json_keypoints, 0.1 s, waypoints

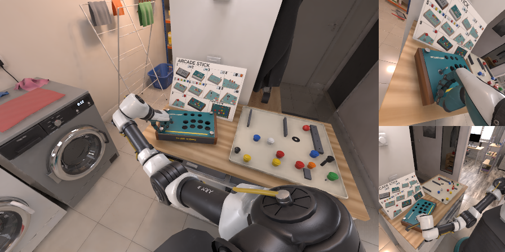R 583 -288 76, 0 0 -100, 6 -100 0, 13, tips 15 32 124, 24 60 125, 6 60 125, -10 42 56, -22 42 51. Base. Head -38 42. Camera 72 -55 611, 57 -46 -69, -61 -79 2
{"arm": {"points": [583.5, -287.1, 196.0, 582.4, -271.3, 75.9, 584.5, -304.1, 76.1], "thumb": [14.6, 32.3, 123.8], "index": [24.3, 59.9, 125.3], "middle": [5.6, 60.4, 125.4], "ring": [-10.3, 41.7, 56.2], "little": [-22.0, 41.9, 50.8]}, "base": [0.0, 0.0, 0.000], "head": [-0.662, 0.733]}

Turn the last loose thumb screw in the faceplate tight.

{"arm": {"points": [584.7, -286.7, 196.0, 580.5, -269.8, 76.0, 587.5, -303.8, 76.0], "thumb": [14.5, 30.1, 123.8], "index": [24.3, 62.2, 125.3], "middle": [5.7, 62.7, 125.6], "ring": [-9.2, 41.6, 56.2], "little": [-22.0, 41.0, 50.8]}, "base": [0.0, 0.0, 0.001], "head": [-0.650, 0.731]}
